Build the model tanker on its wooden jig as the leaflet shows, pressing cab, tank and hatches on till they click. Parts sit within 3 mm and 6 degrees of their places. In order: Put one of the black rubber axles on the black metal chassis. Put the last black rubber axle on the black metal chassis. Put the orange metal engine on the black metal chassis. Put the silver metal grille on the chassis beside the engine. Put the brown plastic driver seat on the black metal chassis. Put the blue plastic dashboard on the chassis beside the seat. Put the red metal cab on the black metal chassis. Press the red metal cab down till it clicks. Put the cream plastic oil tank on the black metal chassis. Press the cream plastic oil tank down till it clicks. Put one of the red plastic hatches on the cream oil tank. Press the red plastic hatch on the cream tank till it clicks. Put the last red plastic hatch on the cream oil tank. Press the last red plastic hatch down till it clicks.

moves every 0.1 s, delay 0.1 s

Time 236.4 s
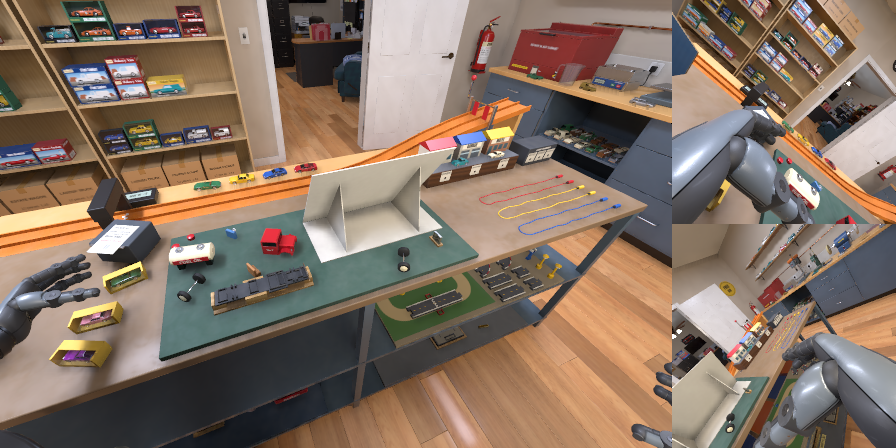C540 R605600280446526580584506554096t517487622i529606624m506607625r482607621e555604161 L376610341570517570571494430096t517513622i529394624m506393625r482393621e415612219

hold
Lm500502500
Lm500519499r501511502
Lm500544486r504542495
Li500501500m500554464r505563468
Lm500540458r503550450
Lm500517470r501522458
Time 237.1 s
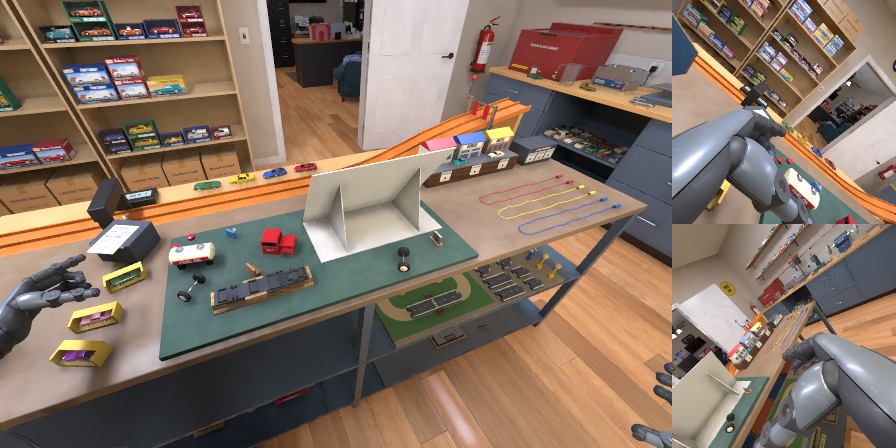C540 R605600280446526580584506554096t517487622i529606624m506607625r482607621e555604161 L376610341570517570571494430073t517513622i529395624m506452591r487457591e415612219

hold
Lm500501494r500501493
Lm500500496r500499495
Rm500498500
Rm500481499r501490501
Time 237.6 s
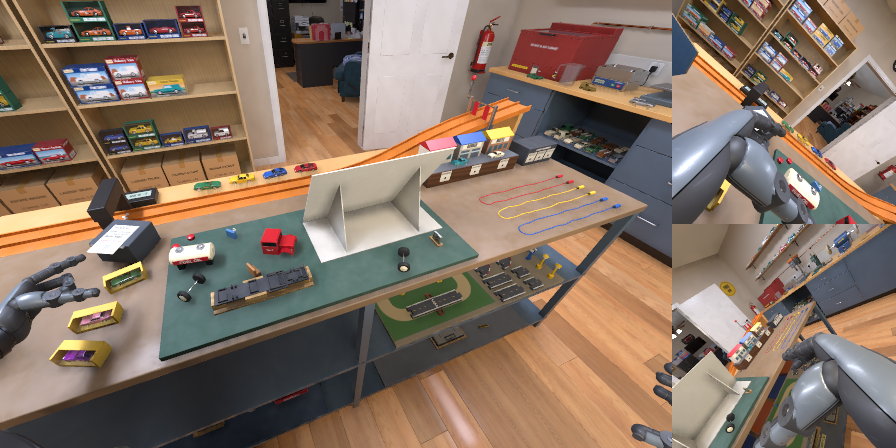C540 R605600280446526580584506554096t517487622i529606624m506607625r482607621e555604161 L376610341570517570571494430071t517513622i529395624m506456576r487460567e415612219

Rm500456486r504458495
Ri500499500m500446464r505437468
Rm500460458r503450449
Rm500483470r501479455
hold
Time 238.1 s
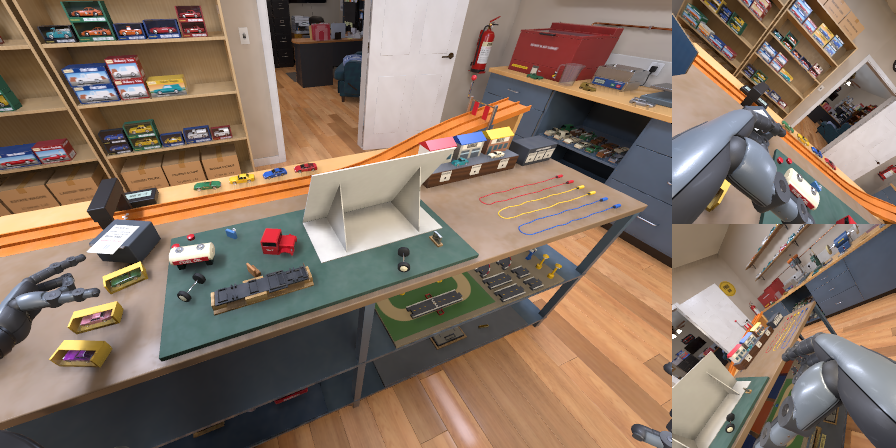C540 R605600280446526580584506554071t517487622i529605624m506545582r487540574e555604161 L376610341570517570571494430071t517513622i529395624m506456575r487460567e415612219

Rm500499494r500500493
Ri500499501m500500496r500500498 Li500501501
R506499495500498507500t500505501i499492501 L501500501499501501500t500495501i499508501
R515497488500494519500 L504499503498504502500
R518496491501492528500t500504501 L509499507496509505500t500496501
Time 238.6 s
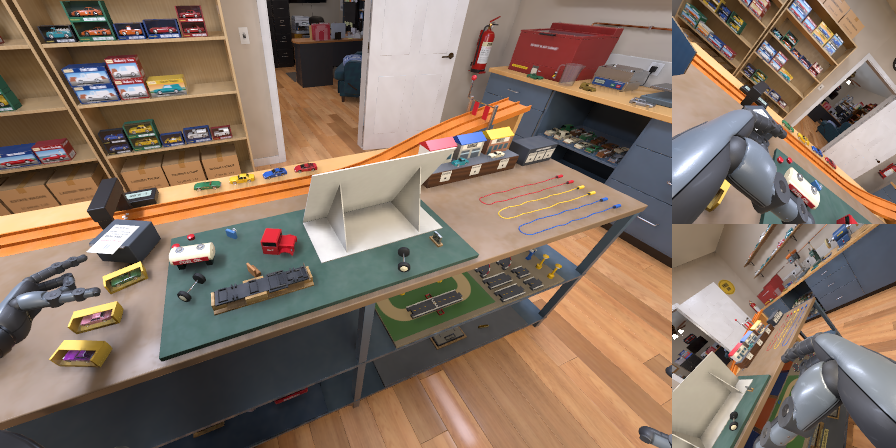C540 R607600278442522579582513556065t517490623i528599625m506544575r487540567e557604161 L376610341570519568570493429065t517510623i528401625m506456575r487460567e415612219

R512496502504493531500t500505501i500498500 L514500511493513508500t500495501i500502500
R507497512505494533500t500503501i500500501 L518504516491518512500t500497501i500500501
R505498518505494536500i500501500 L522509520490522515500i500499500
R505500521503494538500t500501500 L524512521490524517500
R508503523501494540500 L526514521491524518500
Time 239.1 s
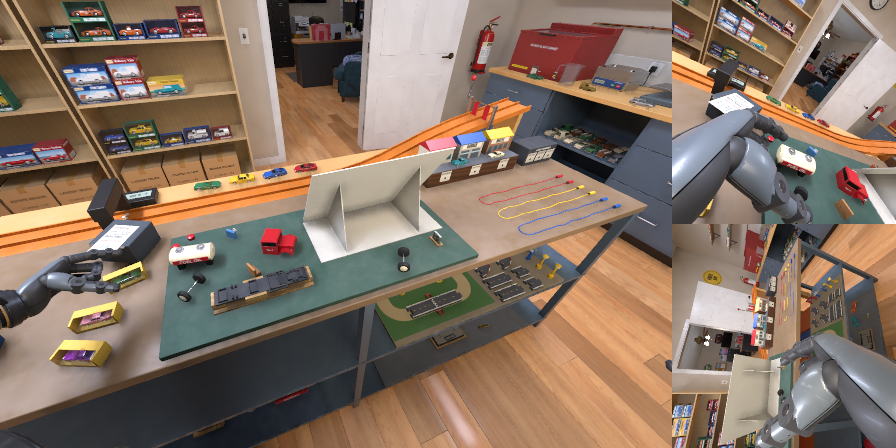C540 R613596283435470569548555569059t517495624i528597625m506544575r487540567e571608168 L388614349582546535542494410059t517505624i528403625m506456575r487460567e399605230

R511506526499494542500 L527516520493524519500
R513508529497495543500 L528519520495524520500
R513510532494496543500e521504518 L528522520497524520500
R512512534491496544500 L527524520499523519500
R511513536488497543500 L523523517500520517500
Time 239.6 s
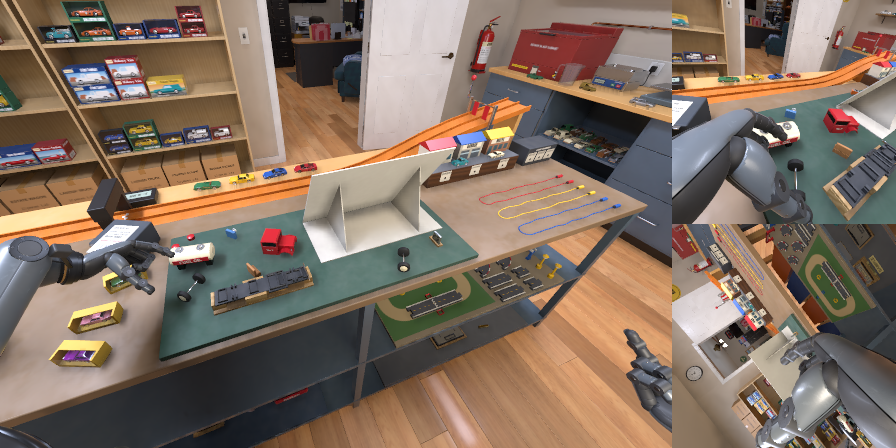C540 R620600299470433568486574566059t517496624i528597625m506544575r487540567e582612179 L402627358566575496500494400059t517505624i528403625m506456575r487460567e390598249

R510512538486498542500 L519521513501516514500
R505510538485499541500 L514516508501511510500
R500508539484500541500 L508510504501506505500
R494506538483501540500 L503505502501502502500
R489503537482502538500
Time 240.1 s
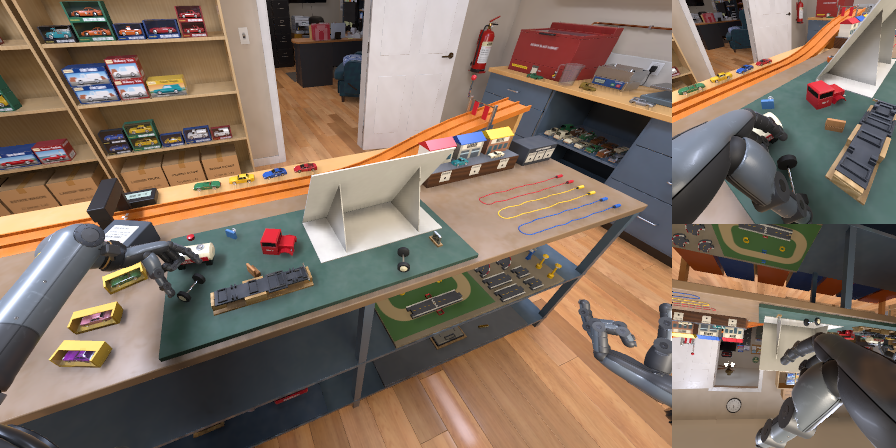C540 R624605321518450585432556547059t517496624i528597625m506544575r487540567e594610188 L408635362551585486483494402059t517505624i528403625m506456575r487460567e390597256

R483500535481503538500
R478498531481504538500 L500499500500500500500
R474497527481506538500
R471496523481507537500
R470496519482508537500
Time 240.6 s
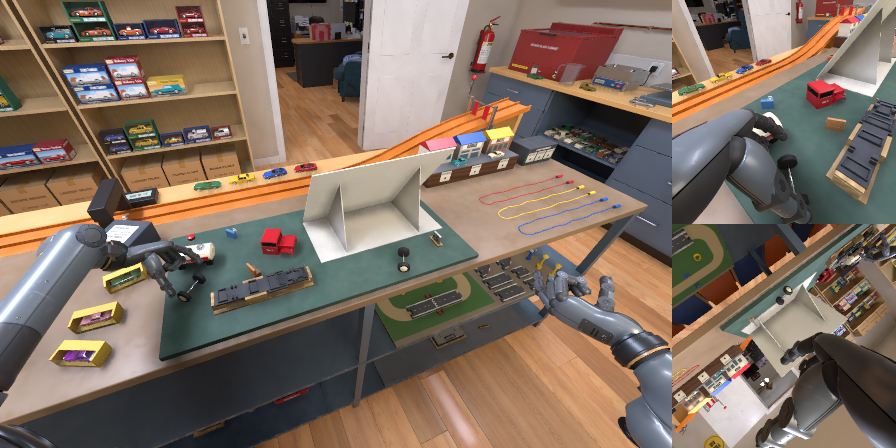C540 R613606338544503590411513543059t517496624i528597625m506544575r487540567e612597197 L408635362551585486483494402059t517505624i528403625m506456575r487460567e390597256

R471497516483510537500
R473499514483511538500e519477527
R475501514483512538500e513485528
R476503515483513538500e507494529
R478505517484513538500
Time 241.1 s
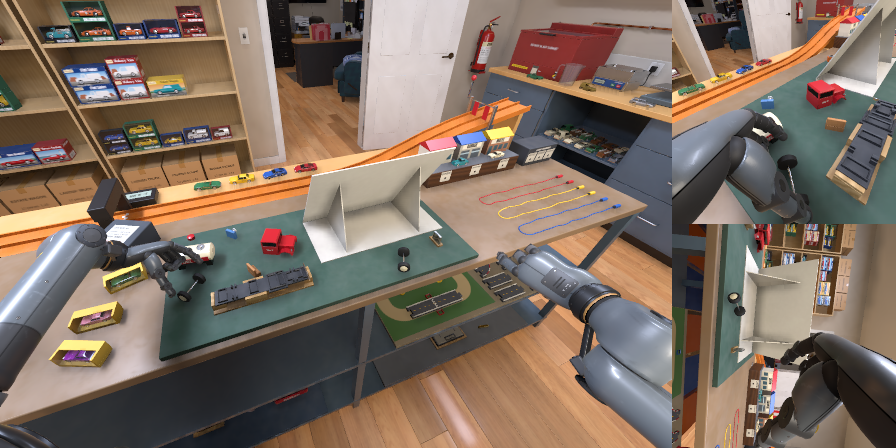C540 R599608346539560570430469565059t517496624i528597625m506544575r487540567e621587212 L408635362551585486483494402059t517505624i528403625m506456575r487460567e390597256

R478507519484514538500
R478509521484515538500
R477509523484514537500
R476509524484514535500
R474508525484514533500
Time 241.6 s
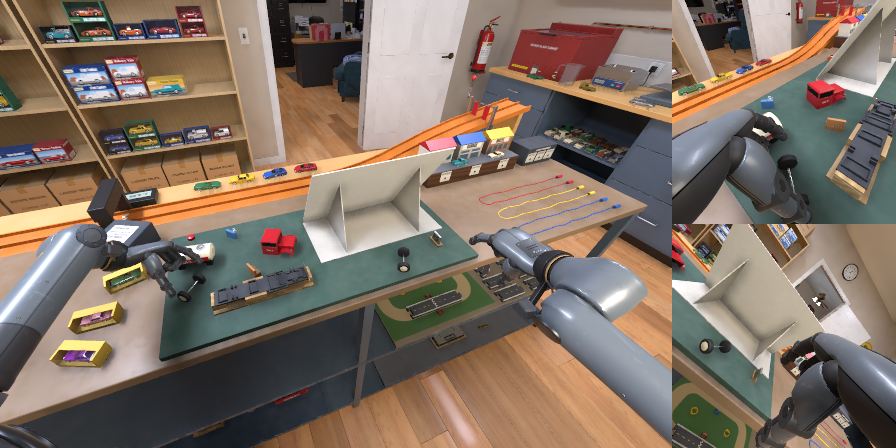C540 R585614357498591541479459589059t517496624i528597625m506544575r487540567e616594231 L408635362551585486483494402059t517505624i528403625m506456575r487460567e390597256

R473508525484513531500
R473506524485512529500
R473505523485511527500
R473503522486510524500 L500500499
R474502520487510521500
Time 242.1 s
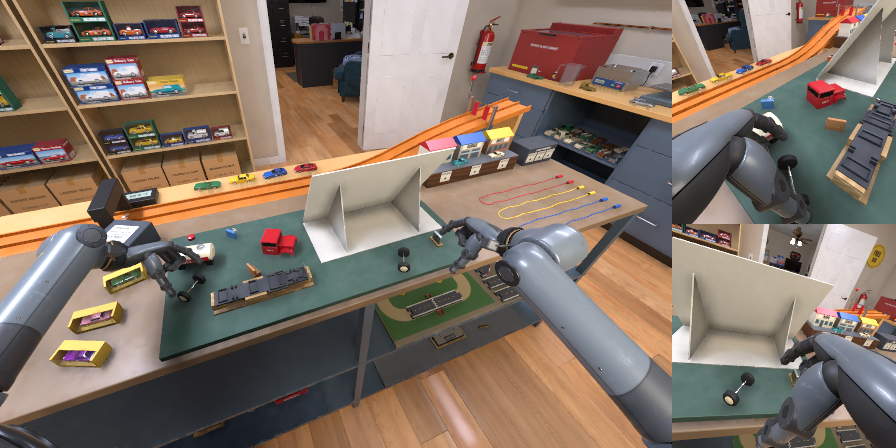C540 R570617368458588521514483598059t517496624i528597625m506544575r487540567e607600246 L408635362551585486483494402059t517505624i528403625m506456575r487460567e390597256

R476501517488509518500
R478500514489507515500
R485499509492505510500
R493500503
hold
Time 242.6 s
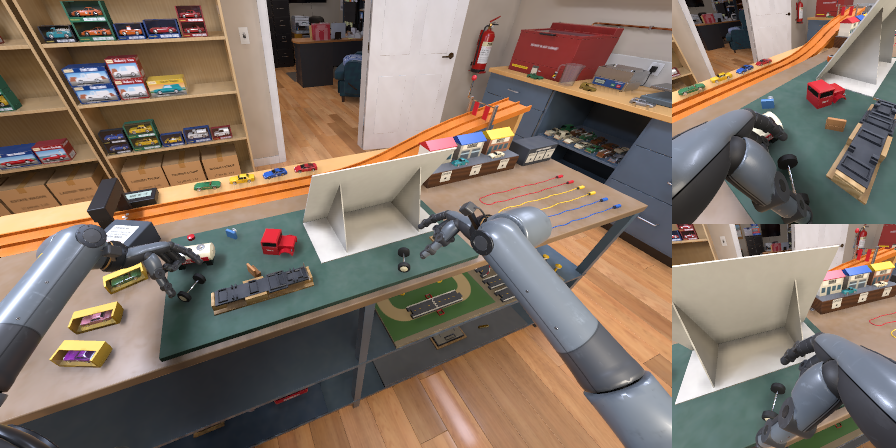C540 R558618375437577512528508596059t517496624i528597625m506544575r487540567e598601259 L408635362551585486483494402059t517505624i528403625m506456575r487460567e390597256

R501500499
hold
hold
L500504500
R500500500 L501508500t500498499i500503500
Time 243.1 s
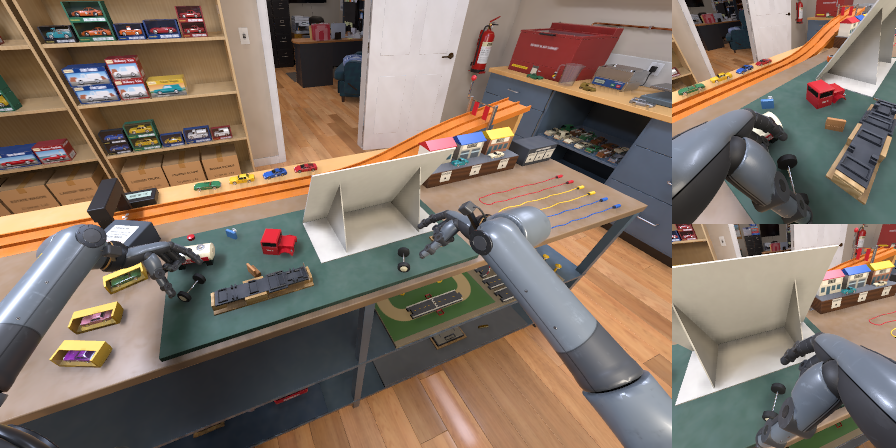C540 R558618375437577512528507596059t517496624i528597625m506544575r487540567e598601259 L408635362551585486483494402059t517505624i528403625m506456575r487460567e390597256

L501512500t500499500i500504501m500500499r500500499
L500515500t500499500m500500498r500500498
L500516500i500501500m500501500r500500499
L500514500t500498500i500502500m500500499
L500510500m500500499r500500499
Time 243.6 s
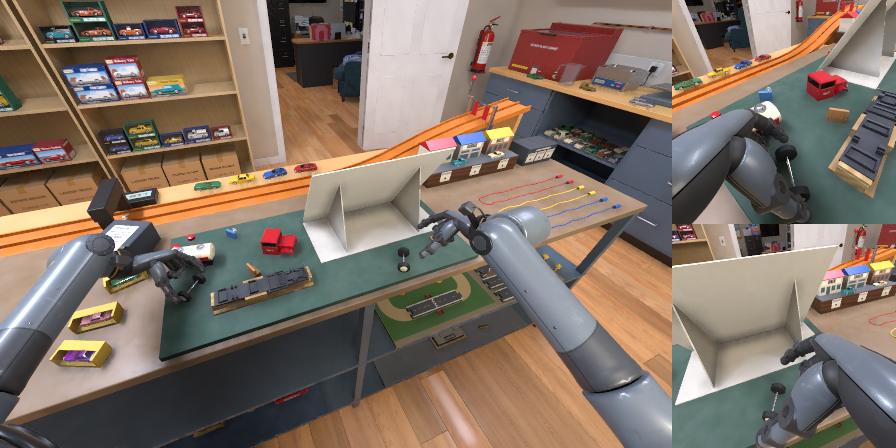C540 R558618375437577513528507596059t517496624i528597625m506544575r487540567e598601259 L408642362551585486483494402055t517504624i528406625m506456574r487460566e392599256

L500506500m500500498
Lm500500501r500500501
Li500498500m500500502r500500502
Lt500498500i500501500
Lt500496500i500503500
hold
Lt500496500i500503500
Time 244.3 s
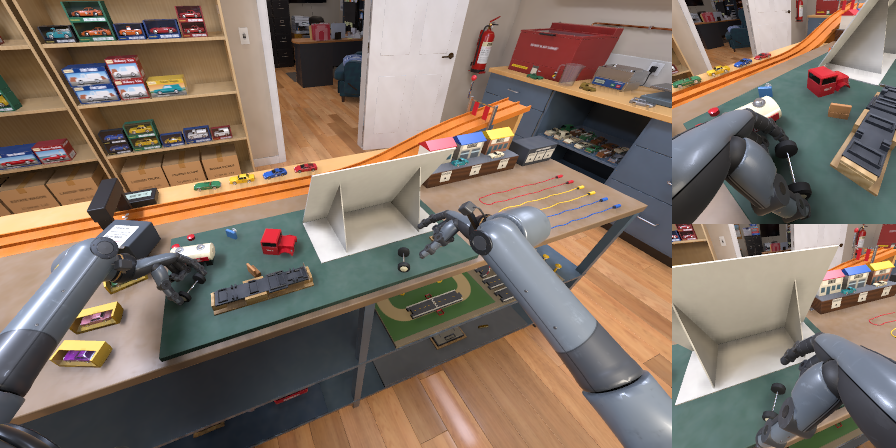C540 R558618375437577513528507596059t517496624i528597625m506544575r487540567e598601259 L408644362551585486483494402049t517498624i528410625m506456575r487460567e392600257

Lt500496500i500503500
Li500503500
Lt500497500i500503500
Lt499500500i500501500
Lm500500499r500500499
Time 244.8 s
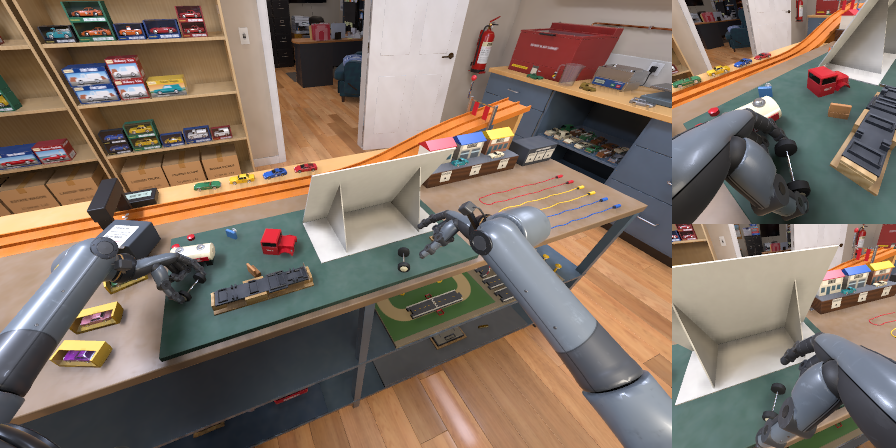C540 R558618375437577513528507596059t517496624i528597625m506544575r487540567e598601259 L408644362551585486483494402045t517496624i527412625m506456575r487460567e392600257

Lt500499500m500500498r500500498
hold
Lm500500498r500500498
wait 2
L500498499
L501494499
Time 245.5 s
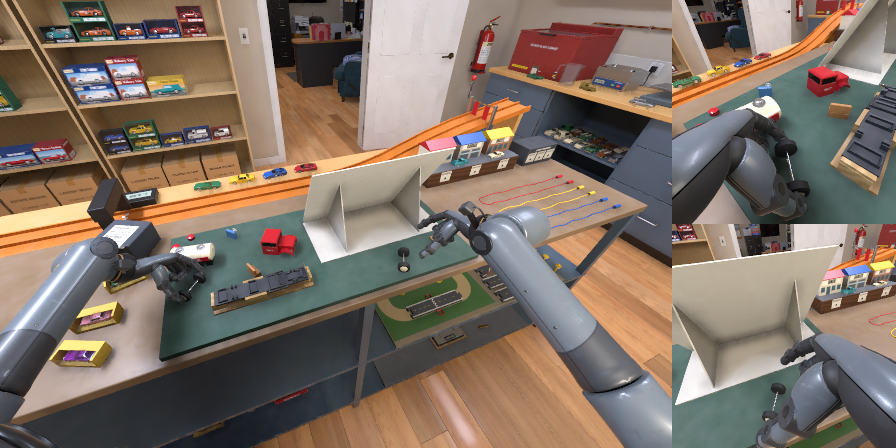C540 R558618375437577513528507596059t517496624i528597625m506544575r487540567e598601259 L408644362551585486483494402045t517496624i527412625m506456572r487460564e392600257

L503485499500498500500t500499500
L507476498500495500500
L516467495500489500500
L526464492500483501500
L535471490500478501500
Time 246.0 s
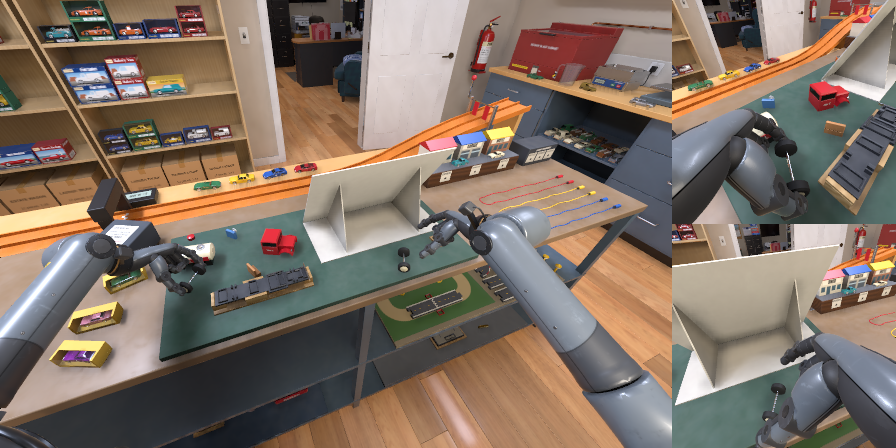C540 R558618375437577512528507596059t517496624i528597625m506544575r487540567e598601259 L415631360552585494499494400045t517495624i527412625m506456572r487460564e390598249

L542483488500474500500i500501500
L543501488500474499500
L539514489500476499500
L530521492500481499500
L520523495501488500500
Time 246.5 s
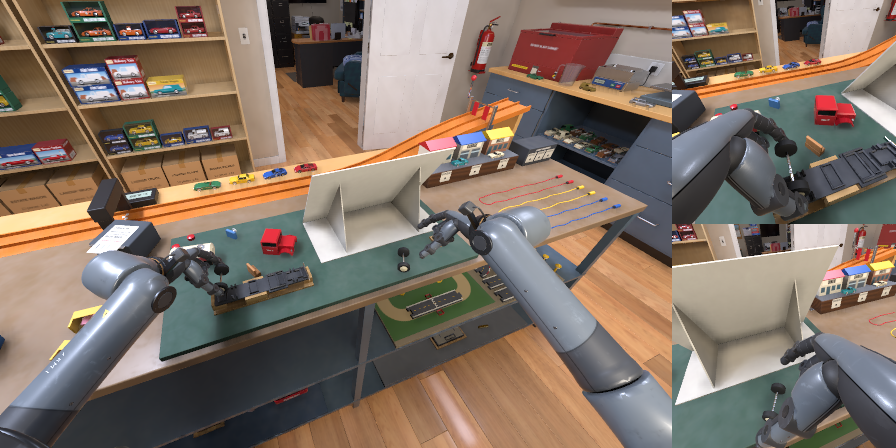C540 R558618375437577512528507596059t517496624i528597625m506544575r487540567e598601259 L435632355550585517541494409045t517495624i527412625m506456572r487460564e400608237

L510518498500494500500
L503511499
L500505500500499500500
hold
L500500500
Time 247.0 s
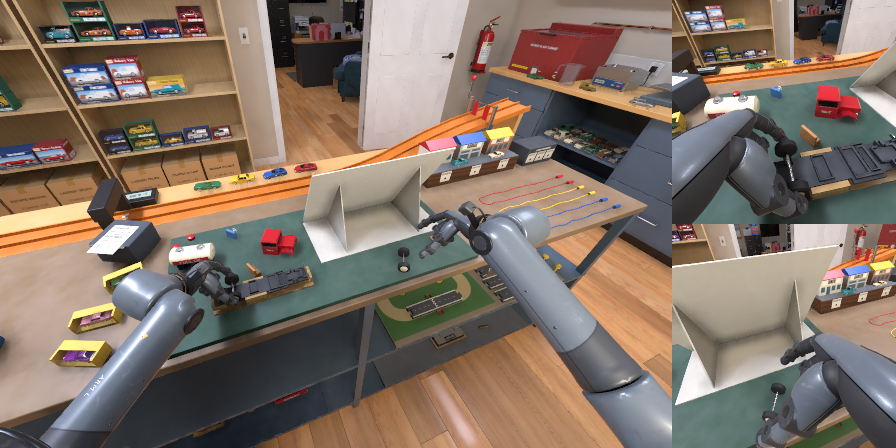C540 R558618375437577513528507596059t517496624i528597625m506544575r487540567e598601259 L438637354549585520547494412045t517495624i527412625m506456572r487460564e405611235

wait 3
L500501499
L500503499
L501504499500501499500
L500505499
L500505500
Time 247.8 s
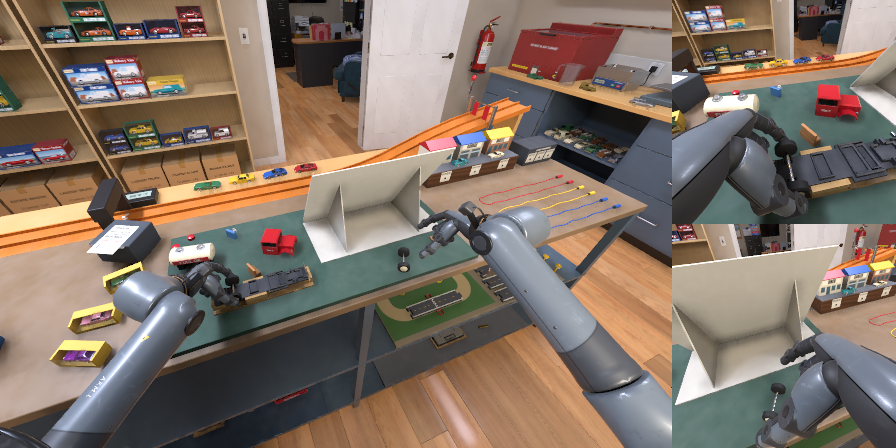C540 R558618375437577513528507596059t517496624i528597625m506544575r487540567e598601259 L438639354550584520546494411044t517495624i527412625m506456572r487460564e405611235

L500505500
L500505500
L500504500
L500503500
hold
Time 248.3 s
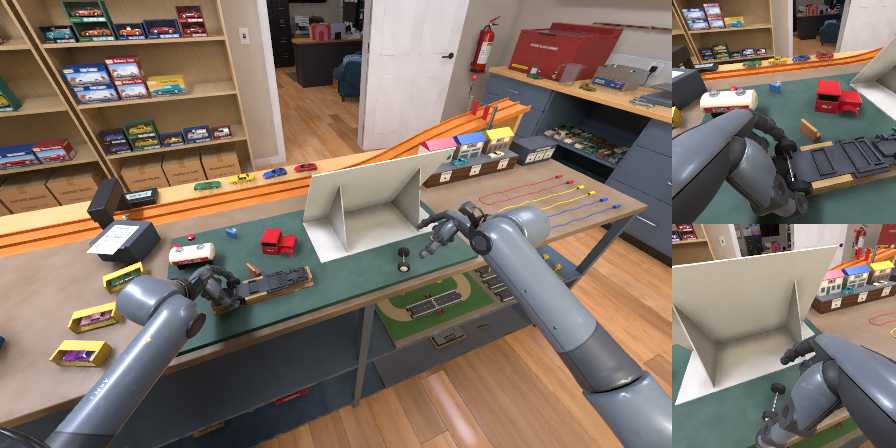C540 R558618375437577513528507596059t517496624i528597625m506544575r487540567e598601259 L438641354550584520546494411044t517495624i527412625m506456572r487460564e406612234

hold
hold
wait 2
Lt500501500i500499500
Lt500502500i500498500
Lt500503500i500497500
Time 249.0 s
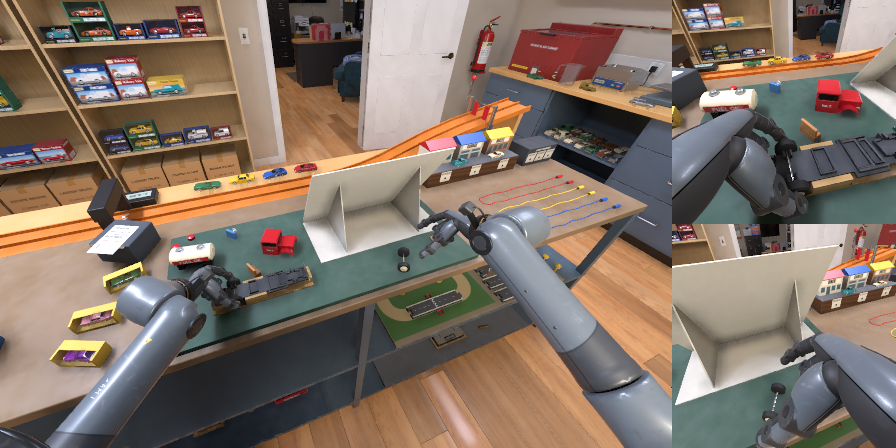C540 R558618375437577513528507596059t517496624i528597625m506544575r487540567e598601259 L438641354550584520546494411046t517496624i527411625m506456572r487460564e406612234

Lt500504500i500496500m500500501r500500501
Lt500504500i500496500m500500502r500500502
hold
R499502502 L500498500
R497507505 L500495500m500500501r500500501
R494516509 L500490500
R491526513 L500485500
